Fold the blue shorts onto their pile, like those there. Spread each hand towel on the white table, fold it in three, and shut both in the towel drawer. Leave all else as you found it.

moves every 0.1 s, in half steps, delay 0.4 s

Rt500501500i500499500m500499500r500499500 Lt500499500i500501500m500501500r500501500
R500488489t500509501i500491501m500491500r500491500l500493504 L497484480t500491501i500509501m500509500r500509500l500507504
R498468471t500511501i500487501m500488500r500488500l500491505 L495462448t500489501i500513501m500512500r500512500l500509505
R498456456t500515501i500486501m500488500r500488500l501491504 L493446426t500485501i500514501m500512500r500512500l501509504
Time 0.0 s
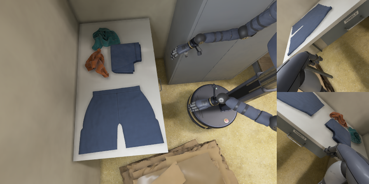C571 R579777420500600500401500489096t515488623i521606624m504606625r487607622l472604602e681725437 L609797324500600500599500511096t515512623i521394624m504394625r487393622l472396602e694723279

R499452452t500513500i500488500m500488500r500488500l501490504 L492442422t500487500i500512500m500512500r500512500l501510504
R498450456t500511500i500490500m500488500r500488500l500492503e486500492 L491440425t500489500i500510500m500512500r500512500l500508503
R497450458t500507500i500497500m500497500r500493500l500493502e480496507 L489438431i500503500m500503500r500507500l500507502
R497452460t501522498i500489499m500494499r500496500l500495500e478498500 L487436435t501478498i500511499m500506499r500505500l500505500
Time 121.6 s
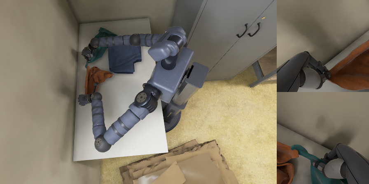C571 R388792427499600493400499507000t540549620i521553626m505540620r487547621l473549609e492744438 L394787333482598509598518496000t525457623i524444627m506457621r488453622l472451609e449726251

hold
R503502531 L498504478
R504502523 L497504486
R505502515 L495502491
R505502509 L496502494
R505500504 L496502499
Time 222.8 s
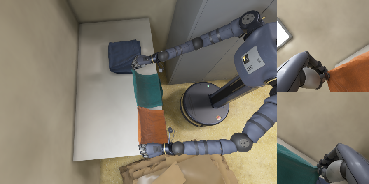C571 R489749381439578489422438492000t514539624i522550626m503548625r487547622l472549609e605744429 L502750247439579499579561508000t523456623i523444627m506458621r488453622l472451609e627708254

B550500499
B543500499
B531500499
B516500500
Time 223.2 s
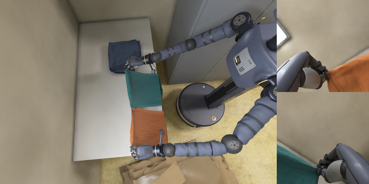C571 R473750378439578489422438492000t514539624i522550626m503548625r487547622l472549609e592744426 L486750244438579499579561508000t523456623i523444627m506458621r488453622l472451609e614709251

hold
hold
hold
L501500498
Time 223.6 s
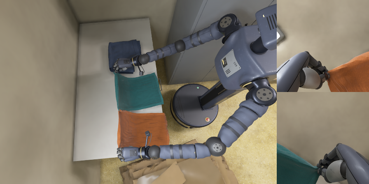C571 R456750376439579489422438492000t514539624i522550626m503548625r487547622l472549609e574744424 L468751242439579500579561507000t523456623i523444627m506458621r488453622l472451609e596709249

hold
hold
hold
hold
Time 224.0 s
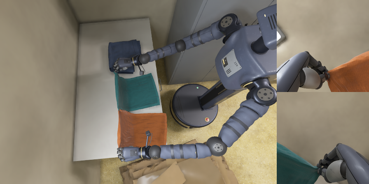C571 R457749376439578489422438492000t514539624i522550626m503548625r487547622l472549609e573744423 L470749242438579499578562507000t523456623i523444627m506458621r488453622l472451609e595709248

L502498501
hold
hold
R500500500
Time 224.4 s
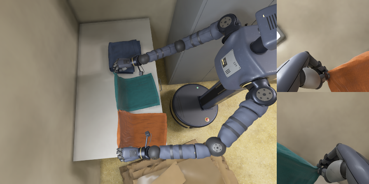C571 R456750376439578489422438492000t514539624i522550626m503548625r487547622l472549609e573744423 L469750242438579499578562508000t523456623i523444627m506458621r488453622l472451609e595709248

hold
hold
hold
hold
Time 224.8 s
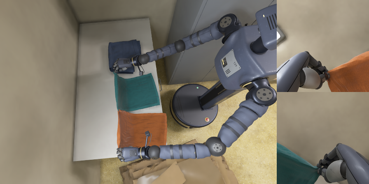C571 R456750375439579489422438492000t514539624i522550626m503548625r487547622l472549609e573744423 L469750242438579499579561508000t523456623i523444627m506458621r488453622l472451609e595709248

hold
hold
hold
hold
hold
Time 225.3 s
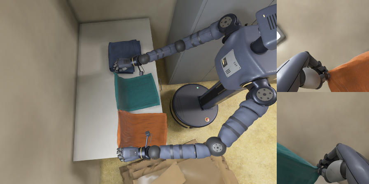C571 R456750375439578489422438492000t514539624i522550626m503548625r487547622l472549609e573744423 L469750242438579499578562508000t523456623i523444627m506458621r488453622l472451609e595709248

hold
R504500501 L504498500 B501500500
R506500502 L506498500 B502500500
R506500502 L506500500 B503500500
R506500500 L506500500 B504500499
R508500501 L509502499 B504500499
R511500504 L510500502 B505500499
R512498503 L514498501 B506500500
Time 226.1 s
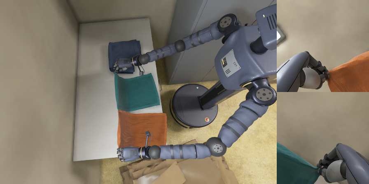C571 R457750375439578489422438492000t514539624i522550626m503548625r487547622l472549609e573745423 L470750242438579499578562508000t523456623i523444627m506458621r488453622l472451609e596710248

R514498501 L515498500 B507500500
R514500501 L515500500 B507500500
R516500502 L517500500 B508500499
R517498505 L519500501 B509500499
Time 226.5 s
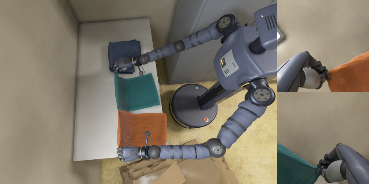C571 R457750376439578489422438492000t514539624i522550626m503548625r487547622l472549609e572746424 L469750242438579499578562507000t523456623i523444627m506458621r488453622l472451609e596712246

R519500506 L520498504 B510500499
R520502504 L523500503 B511500499
R521500502 L523500501 B511500499
R523498503 L523500501 B512500499
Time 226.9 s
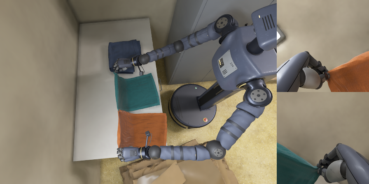C571 R457750375439578489422438492000t514539624i522550626m503548625r487547622l472549609e571748425 L470750242438579499579561507000t523456623i523444627m506458621r488453622l472451609e597715244

R525498503 L525500501 B512500499
R526500504 L527500502 B513500499
R526502504 L529500503 B513500499
R527498502500498500500 L532500502500498500500 B514500499
